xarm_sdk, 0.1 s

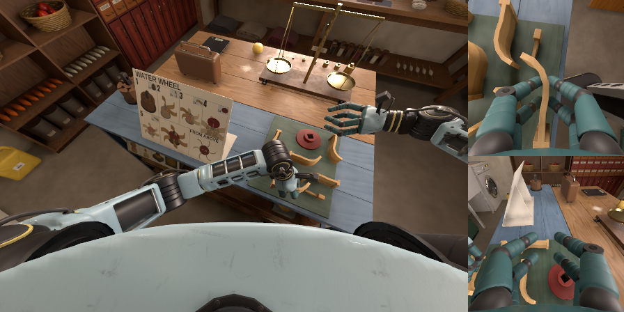R 472 -326 229, 45 79 -42, 87 -49 2, 23, tips 19 -19 131, 19 20 131, -19 20 131, -19 -20 131. L 273 -208 82, -12 -44 -89, -96 28 -1, 3, tips 19 8 131, 19 -11 131, -19 -11 131, -19 8 130. Base. Camera 117 -3 634, 46 0 -89, 0 -100 0
right.set_servo_cartesian([472.1, -326.4, 228.6, 177.9, -64.9, 62.7])
right.set_gripper_position(177)
right.move_thumb(18.6, -19.5, 131.1)
right.move_index(18.6, 20.1, 131.3)
right.move_middle(-18.6, 20.1, 131.3)
right.move_ring(-18.6, -20.0, 131.3)
left.set_servo_cartesian([272.6, -208.1, 82.2, -179.5, -27.3, -106.5])
left.set_gripper_position(23)
left.move_thumb(19.2, 8.4, 130.7)
left.move_index(18.6, -10.8, 131.0)
left.move_middle(-18.6, -10.6, 130.9)
left.move_ring(-18.6, 8.2, 130.3)
base.move(0.0, 0.0, 0.0)

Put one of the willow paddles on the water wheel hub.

right.set_servo_cartesian([459.9, -359.7, 225.0, 177.1, -60.7, 64.4])
right.set_gripper_position(174)
right.move_thumb(18.6, -19.2, 131.3)
right.move_index(18.6, 20.0, 131.3)
right.move_middle(-18.6, 20.0, 131.3)
right.move_ring(-18.6, -19.9, 131.3)
left.set_servo_cartesian([279.5, -197.2, 111.7, -179.9, -28.4, -103.8])
left.set_gripper_position(0)
left.move_thumb(18.9, -15.3, 116.8)
left.move_index(18.6, 23.8, 108.1)
left.move_middle(-18.6, 24.0, 108.0)
left.move_ring(-18.6, -22.9, 109.3)
